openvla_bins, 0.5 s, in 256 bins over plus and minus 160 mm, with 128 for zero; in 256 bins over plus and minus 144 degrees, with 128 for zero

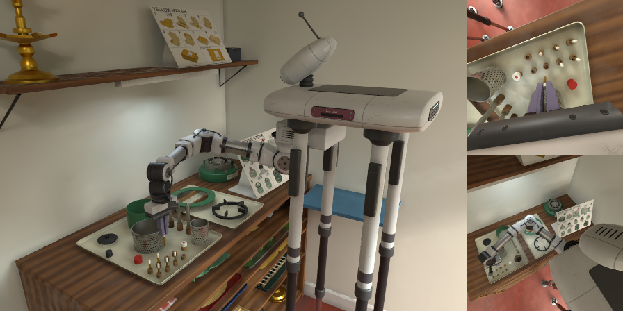R -247 267 1237, 1 95 31, -63 25 -73, 6. Base. Camera 1613, -2 -95 -31

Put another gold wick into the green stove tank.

140 71 198 128 135 130 0 128 128 128
